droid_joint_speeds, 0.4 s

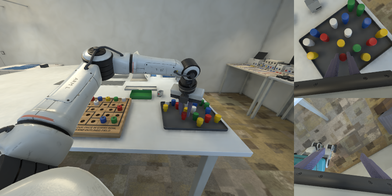R joints 2 139 25 95 -36 104 -158, 328 -339 275, 0 0 -100, 0 -100 0, 128. L joints 117 38 -116 86 -85 73 59, 604 252 44, 34 8 -94, 23 -97 0, 26. Torso joints 379. Base. Head 45 28. Camera 135 64 376, 63 62 -46, 70 -71 0

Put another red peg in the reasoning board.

[0.00, 0.00, 0.00, 0.00, 0.00, 0.00, 0.00, 0.00, 0.23, 0.09, 0.10, -0.05, 0.13, 0.30, -0.15, 0.87, 0.000, 0.000, 0.000, 0.000, 0.00, 0.00]
